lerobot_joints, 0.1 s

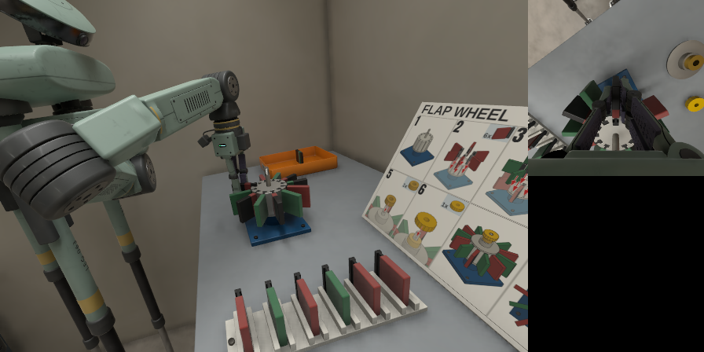R joints 88 105 -60 136 -58 98 -95, 499 -70 113, 0 0 -100, 50 86 0, 11. Torso joints 619. Base. Camera 464 -685 349, 16 93 -34, 97 -22 -14
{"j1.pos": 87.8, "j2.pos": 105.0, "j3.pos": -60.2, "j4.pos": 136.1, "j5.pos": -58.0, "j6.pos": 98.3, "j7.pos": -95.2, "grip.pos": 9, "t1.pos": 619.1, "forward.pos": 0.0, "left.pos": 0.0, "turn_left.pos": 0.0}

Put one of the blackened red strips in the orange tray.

{"j1.pos": 87.4, "j2.pos": 106.6, "j3.pos": -56.7, "j4.pos": 133.2, "j5.pos": -54.7, "j6.pos": 100.7, "j7.pos": -95.6, "grip.pos": 0, "t1.pos": 619.2, "forward.pos": -0.1, "left.pos": 0.0, "turn_left.pos": 0.0}
